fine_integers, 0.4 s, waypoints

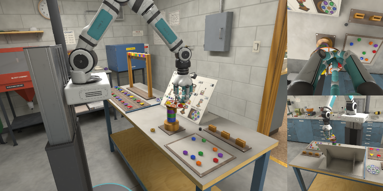R 549 -82 191, 0 0 -100, -57 -82 0, 8, tips 0 -12 146, 11 -4 146, 7 9 146, -7 9 145, -11 -4 145. Base. Camera 121 -896 535, 23 92 -32, 96 -26 -6
54901,-8224,19112,29997,-9315,62,766,0,-1245,14597,1093,-390,14644,684,924,14601,-696,921,14529,-1112,-398,14521,0,0,0

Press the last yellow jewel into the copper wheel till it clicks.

54584,-8147,17350,30000,-9310,22,0,0,-700,14386,317,-105,14242,206,311,14189,-273,408,14222,-394,-113,14213,-3,-1,1
